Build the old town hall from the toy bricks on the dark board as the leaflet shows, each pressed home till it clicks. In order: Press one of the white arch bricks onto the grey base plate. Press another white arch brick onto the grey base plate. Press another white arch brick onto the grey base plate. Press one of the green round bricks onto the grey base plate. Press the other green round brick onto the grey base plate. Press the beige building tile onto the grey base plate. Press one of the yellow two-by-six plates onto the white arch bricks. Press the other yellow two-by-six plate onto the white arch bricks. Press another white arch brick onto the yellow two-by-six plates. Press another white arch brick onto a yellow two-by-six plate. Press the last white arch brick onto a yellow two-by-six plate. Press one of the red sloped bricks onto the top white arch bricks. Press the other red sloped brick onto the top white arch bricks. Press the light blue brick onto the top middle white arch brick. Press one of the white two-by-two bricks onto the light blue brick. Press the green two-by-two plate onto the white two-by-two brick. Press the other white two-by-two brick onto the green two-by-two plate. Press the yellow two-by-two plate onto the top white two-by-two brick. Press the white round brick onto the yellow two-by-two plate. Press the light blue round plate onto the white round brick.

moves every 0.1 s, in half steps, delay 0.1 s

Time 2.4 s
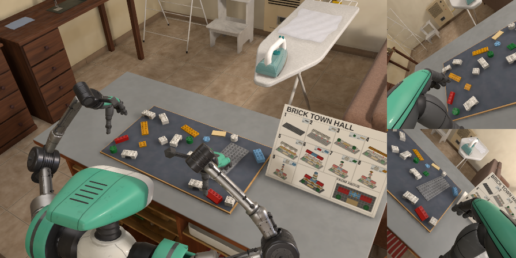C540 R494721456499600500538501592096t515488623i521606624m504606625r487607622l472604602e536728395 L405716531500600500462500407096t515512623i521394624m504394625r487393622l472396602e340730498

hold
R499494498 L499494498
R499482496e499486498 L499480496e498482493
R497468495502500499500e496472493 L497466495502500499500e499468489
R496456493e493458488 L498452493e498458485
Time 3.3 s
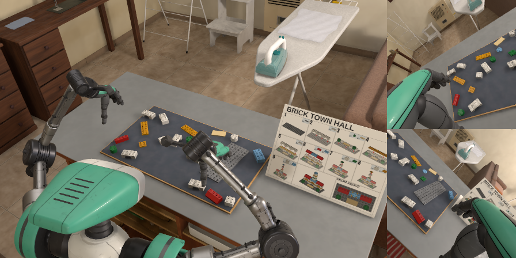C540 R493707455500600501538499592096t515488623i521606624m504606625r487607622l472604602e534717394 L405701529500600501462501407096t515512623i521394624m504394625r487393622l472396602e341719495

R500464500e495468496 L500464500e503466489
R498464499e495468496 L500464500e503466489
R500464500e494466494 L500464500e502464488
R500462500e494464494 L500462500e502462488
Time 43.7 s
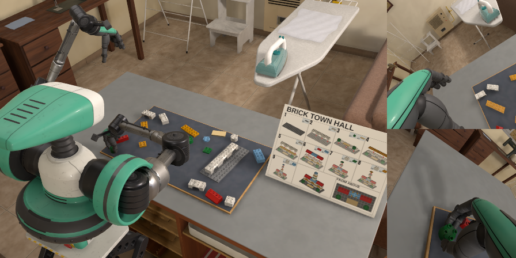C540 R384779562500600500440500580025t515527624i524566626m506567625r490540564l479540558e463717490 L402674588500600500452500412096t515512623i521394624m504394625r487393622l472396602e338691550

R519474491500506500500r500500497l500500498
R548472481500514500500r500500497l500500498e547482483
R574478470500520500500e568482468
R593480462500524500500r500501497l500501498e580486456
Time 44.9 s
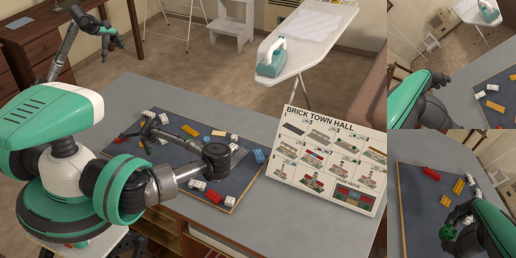C540 R430767543500600500479500598024t515527624i524566626m505566625r490542556l478542551e498709462 L402674588500600500452500412096t515512623i521394624m504394625r487393622l472396602e338690550

R605492459498526499500e538486417
R603494458498528499500e531486418
R603496458498528499500e525488418
R603498458498526499500e519490418
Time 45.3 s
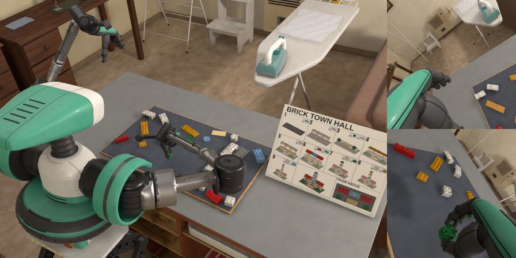C540 R452766534500600500499500600024t515527624i524566626m505566625r490543556l478542551e507707445 L402674588500600500452500412096t515512623i521394624m504394625r487393622l472396602e338690550

R603500458498526499500e514488421
R602502460500528500500e508486425
R602502460500528500500
R602504460498528499500
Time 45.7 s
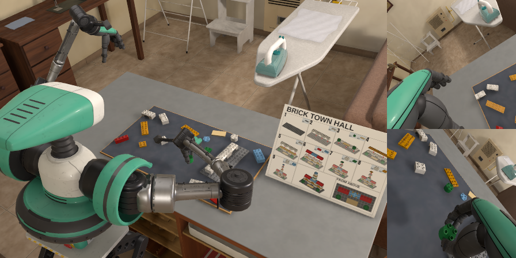C540 R474766525500600499519501598024t515527624i524566626m505566625r490543556l478542551e510704428 L402674588500600500452500412096t515512623i521394624m504394625r487393622l472396602e338691550

R598510459499526498500
R589518462501524498500
R574524470500520500500
R550530480498512499500
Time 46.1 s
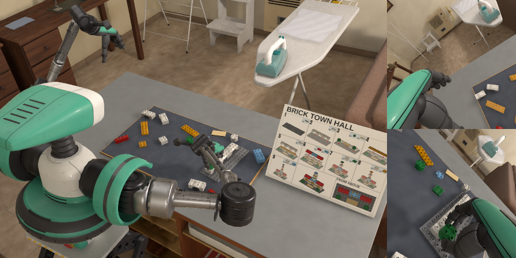C540 R494768517501600499537500593024t515527624i524566626m505566625r490543556l478542551e509702414 L402674588500600500452500412096t515512623i521394624m504394625r487393622l472396602e338690550

R526530491498506499500
R509518497
R500506500
hold
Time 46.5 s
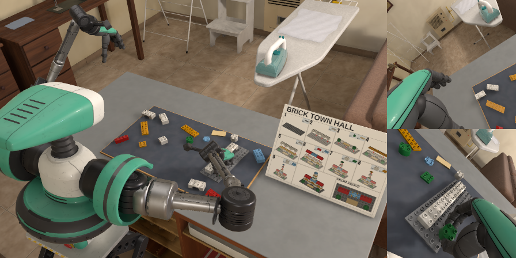C540 R501773514500600498543502590024t515527624i524566626m505566625r490543556l478542551e509703412 L402674588500600500452500412096t515512623i521394624m504394625r487393622l472396602e338691550

Ri498487496
R500500500502500501500
R498506499505500504500
R497512497509500505500
R499512498
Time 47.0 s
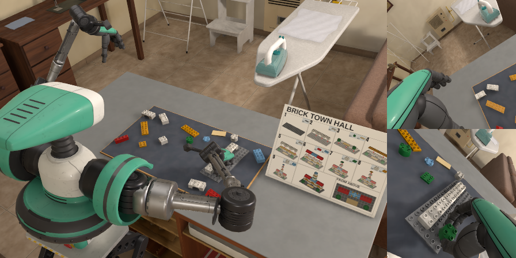C540 R501774514499600500543500590024t515527624i524566626m505566625r490543556l478542551e509703411 L402674588500600500452500412096t515512623i521394624m504394625r487393622l472396602e338690550

R498510499501500502500
R500506500
hold
R500500500
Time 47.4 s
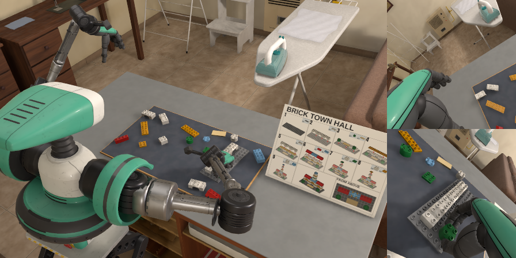C540 R501776514497600502543499590024t515527624i524566626m505566625r490543556l478542551e508704411 L402674588500600500452500412096t515512623i521394624m504394625r487393622l472396602e338690550

hold
hold
R500502500
R498502499
R498502499
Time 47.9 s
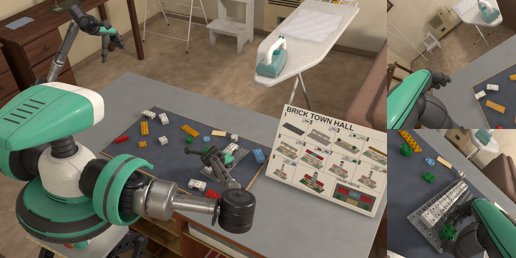C540 R501776514497600502543499590024t515527624i524566626m505566625r490543556l478542551e508704411 L402674588500600500452500412096t515512623i521394624m504394625r487393622l472396602e338690550

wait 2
R500504500t502526491i497484495m500488496
R500510500t503528490i497483494
R500514500
R500516500
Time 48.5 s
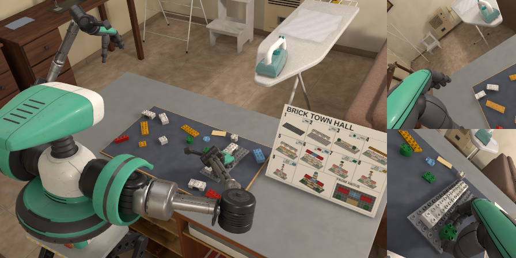C540 R501777514498600503543499590024t515527624i523565626m505566625r490543556l478542551e509704411 L402674588500600500452500412096t515512623i521394624m504394625r487393622l472396602e338690550

R500516500
R498514499
R498516499
R500518500
hold
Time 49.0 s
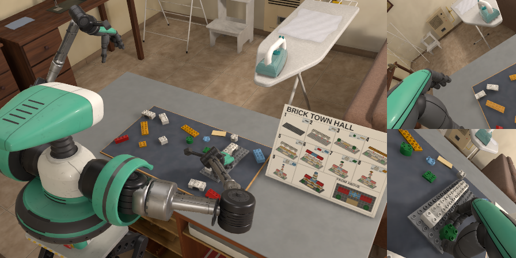C540 R501777514498600503543498590023t515526624i523565625m505565625r490543556l478542551e509704411 L401674588500600500452500412096t515512623i521394624m504394625r487393622l472396602e338690550

R501518498
Ri498485495m500487495
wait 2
R499508498500500500500t501515496i499492498m500494498
R499500496t499500500i499500500m500500501
R499500496t500499500i500501500m500501500
R499500498t500498500i500501500
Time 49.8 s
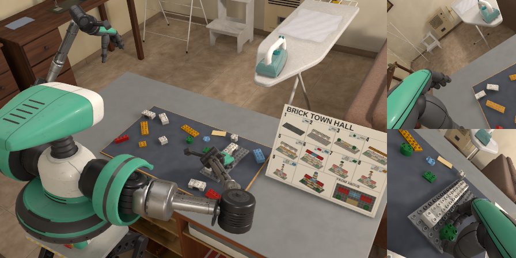C540 R501777514498600503543498590025t515526624i524566626m505566625r490543556l478542551e508704411 L402674588500600500452500412096t515512623i521394624m504394625r487393622l472396602e338691550

Rt500498500i500501500m500501499
Rt500497500i500502500m500502500
Rt500497500m500503500
Ri500502499
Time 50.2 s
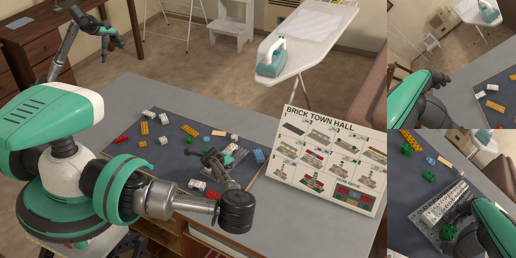C540 R500777514498600503543498590030t514523624i524569626m505568625r490543556l478542551e508704411 L402674588500600500452500412096t515512623i521394624m504394625r487393622l472396602e338690550

Rm500501500
R500496500t500498500i500503500m500502500r500499504l501498502
R500482500t501496500i500506500m501505500l500499503
R499466504500496500500m501505500r500498507l501498505
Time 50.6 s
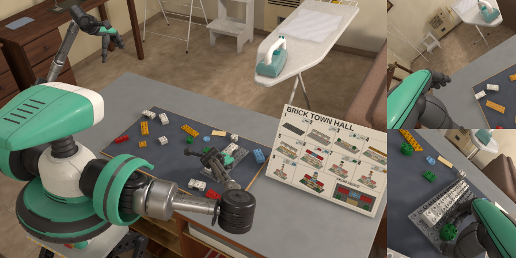C540 R500777513498600503543498590035t514521624i524571625m505571625r490543557l478542552e508704410 L402674588500600500452500412096t515512623i521394624m504394625r487393622l472396602e338690550

R486458527501486498500l500499504
R472460552501474498500r500501503
R458472577498462499500r500500502l500500502
R452482590498456499500r500500502
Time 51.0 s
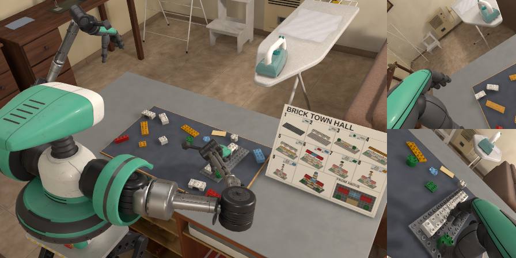C540 R498770519498600503534498594043t515518624i524576625m506576625r490541563l478540557e509703414 L402674588500600500452500412096t515512623i521394624m504394625r487393622l472396602e338690550

R448490595499454498500l500500502
R448494595501454498500r500499501e494506596
R448496595501454498500r500499501l501500501e486504600
R448500595501454498500l501499501e477508602
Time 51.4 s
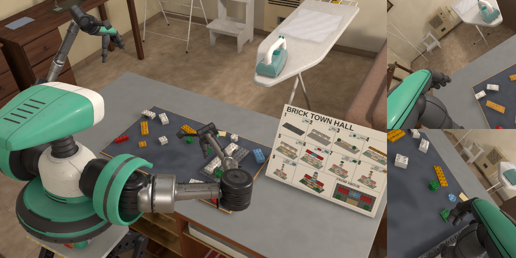C540 R487767539498600501501499600043t515518624i524576625m506576625r490541565l478540559e509706433 L402674588499600500452500412096t515512623i521394624m504394625r487393622l472396602e338690550

R446506594501454498500e469514603
R449508593501454498500e458516602
R455510585501458498500
R461512572502464499500
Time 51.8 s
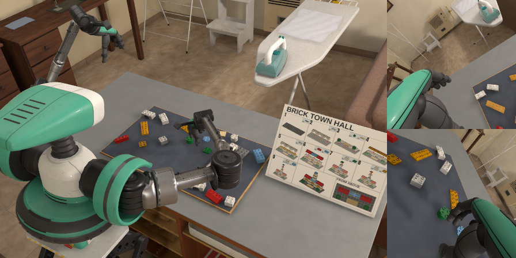C540 R476768559499600499468500595043t515518624i524576625m506576625r490540566l479539560e502708455 L402674588500600500452500412096t515512623i521394624m504394625r487393622l472396602e338691550

R472516552502476499500
R482518530502486499500
R492512512
R499506504500498500500
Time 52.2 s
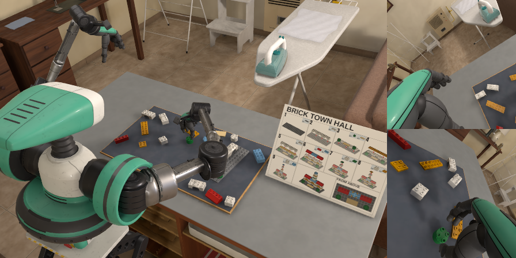C540 R470771570500600500450500587043t515518624i524576625m506576625r490540566l479539560e493712469 L402674588500600500452500412096t515512623i521394624m504394625r487393622l472396602e338691550

hold
hold
R502512494502500501500
R505524491
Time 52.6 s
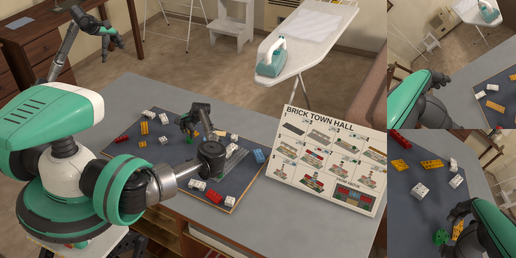C540 R470772571500600500449500586043t515518624i524576625m506576625r490540566l479539560e493712470 L402674588500600500452500412096t515512623i521394624m504394625r487393622l472396602e338691550

R504528493
R502524499
R500518500
R499508502t500502500i500498500m500497500
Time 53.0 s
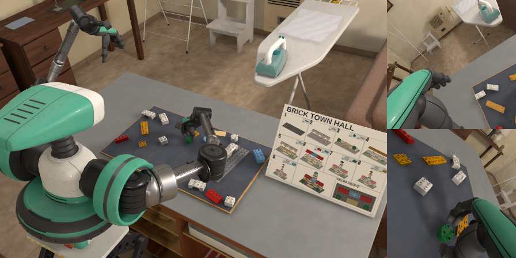C540 R471777570500600501449499586043t515518624i524576625m506576625r490540566l479539560e493715469 L402674588500600500452500412096t515512623i521394624m504394625r487393622l472396602e338691550

R500502500t500508500i500492500m500492500
Rt500511500i500489500m500488500
Rt500511500i500489500m500488500
Rt500510500i500491500m500495500
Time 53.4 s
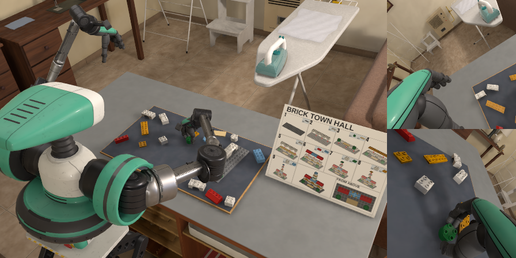C540 R471779570500600501449500586029t515524624i524569625m506568625r490540566l479539560e492716469 L402674588500600500452500412096t515512623i521394624m504394625r487393622l472396602e338691550

R500500500t500505498i499499499m500498498l500500499
Rt501513496i499497498m500495497r500500497l500500497
Rt501516494i499495497m500493496l501500497
R500498500t501512497i499495499m500494498r500500497
